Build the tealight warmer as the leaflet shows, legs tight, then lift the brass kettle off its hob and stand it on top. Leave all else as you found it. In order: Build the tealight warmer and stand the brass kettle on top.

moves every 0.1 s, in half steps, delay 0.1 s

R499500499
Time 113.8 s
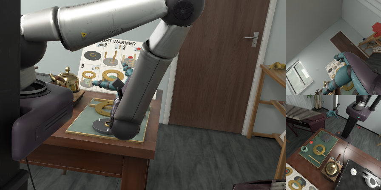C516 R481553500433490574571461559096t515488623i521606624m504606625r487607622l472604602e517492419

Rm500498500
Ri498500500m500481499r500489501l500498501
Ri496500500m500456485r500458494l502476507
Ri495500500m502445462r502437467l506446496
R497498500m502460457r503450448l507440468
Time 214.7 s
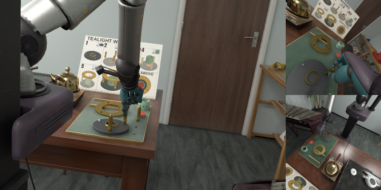C516 R495596540501600506518494598007t515532625i515563625m507545569r490541562l478540557e491469465

Rt489503500i510497500
Rt488506500i510494500
Rt495507499i506493499
Rt503509499i500491498
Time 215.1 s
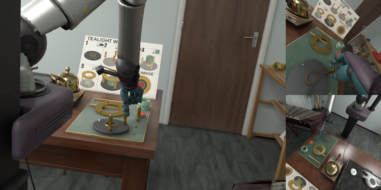C516 R495596540501600506518494598003t503535625i527560626m507545569r490541562l478540557e491469465

Rt509512498i495489497
Rt510511498i494489497
Rt509505499i496494498
Rt509505499
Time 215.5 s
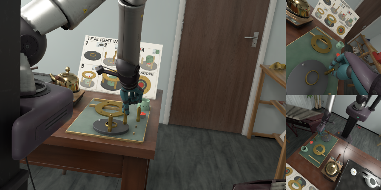C516 R494596540501600506518494598000t507542624i524554625m507545569r490541562l478540557e491469465

Rt510506498i497494497
Rt510507497i496493496
Rt510508497i496492496
Rt510510496i496491496
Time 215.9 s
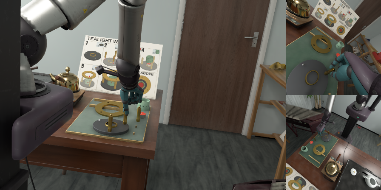C516 R495596540501600506518494598000t509539624i522556625m507545569r490541562l478540557e491469465

hold
Rt509512496
hold
Rt503498500i499502500
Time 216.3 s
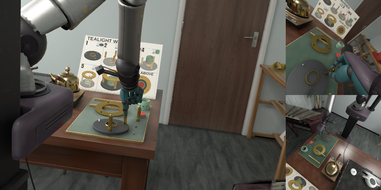C516 R495596540501600506518494598001t513535625i517559625m507545569r490541562l478540557e491469465

Rt501495500i498505500
Rt500496500i500505500
Rt495498500i504502500
Rt490502500i509499500
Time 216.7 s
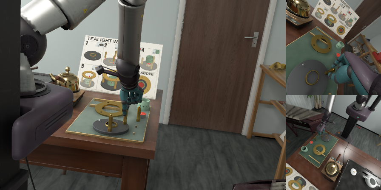C516 R495596540501600506518494598008t515531625i516564625m507545569r490541562l478540557e491469465

Rt488505500i511495500
Rt492507500i508494500
Rt499508499i501492499
Rt507511498i496490497
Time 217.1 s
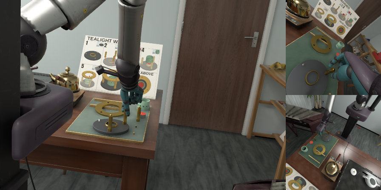C516 R495596540501600506518494598001t503536625i528559625m507545569r490541562l478540557e491469465

Rt510512498i494488496
Rt511507499i496493498
hold
Rt510505498i497494497
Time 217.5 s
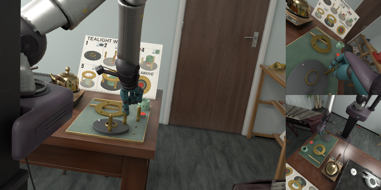C516 R495596540501600506518494598000t507541624i524555625m507545569r490541562l478540557e491469465

Rt509507498i496493497
Rt510508497i496492496
Ri496491496
Rt509511496
